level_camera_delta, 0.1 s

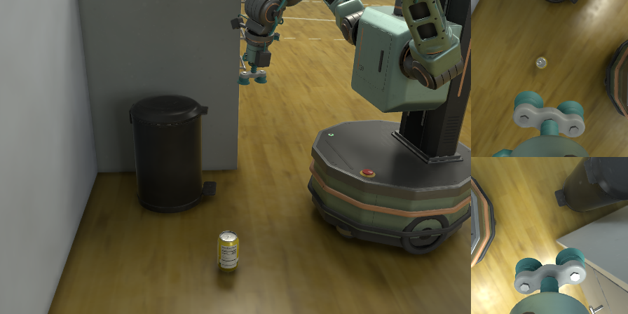R 128 405 1788, -22 96 -19, -97 -20 10, 40. L 49 382 1209, -10 98 16, 92 3 40, 40. Camera 982, 1 44 90, 100 -2 0

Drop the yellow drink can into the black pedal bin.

R490520488499504499500 L494522501499500499500
